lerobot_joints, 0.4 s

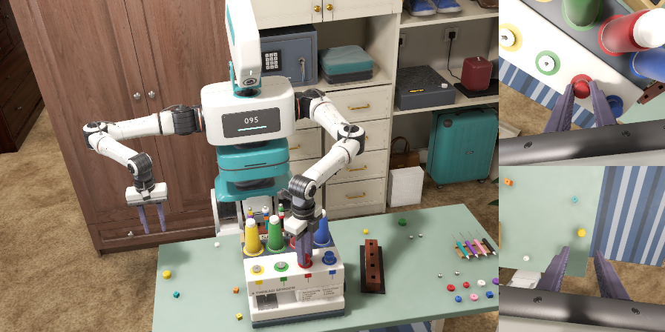R joints 105 85 -104 124 -88 91 -141, 342 -376 232, 0 0 -100, 0 -100 0, 45. L joints 91 14 -89 60 -90 91 89, 579 93 229, 0 0 -100, -68 73 0, 28. Torso joints 394. Base. Camera 1663 -105 1270, -84 5 -54, 11 99 -9
{"right_j1.pos": 105.5, "right_j2.pos": 85.0, "right_j3.pos": -103.6, "right_j4.pos": 124.3, "right_j5.pos": -88.3, "right_j6.pos": 90.7, "right_j7.pos": -140.6, "right_grip.pos": 35, "left_j1.pos": 90.8, "left_j2.pos": 13.7, "left_j3.pos": -89.5, "left_j4.pos": 59.7, "left_j5.pos": -89.7, "left_j6.pos": 91.0, "left_j7.pos": 88.9, "left_grip.pos": 22, "t1.pos": 393.6, "forward.pos": 0.0, "left.pos": 0.0, "turn_left.pos": 0.0}

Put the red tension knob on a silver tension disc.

{"right_j1.pos": 105.5, "right_j2.pos": 85.0, "right_j3.pos": -103.7, "right_j4.pos": 124.2, "right_j5.pos": -88.2, "right_j6.pos": 90.7, "right_j7.pos": -140.7, "right_grip.pos": 35, "left_j1.pos": 90.6, "left_j2.pos": 13.5, "left_j3.pos": -89.3, "left_j4.pos": 59.2, "left_j5.pos": -89.9, "left_j6.pos": 91.0, "left_j7.pos": 37.2, "left_grip.pos": 15, "t1.pos": 393.6, "forward.pos": 0.1, "left.pos": 0.0, "turn_left.pos": 0.0}
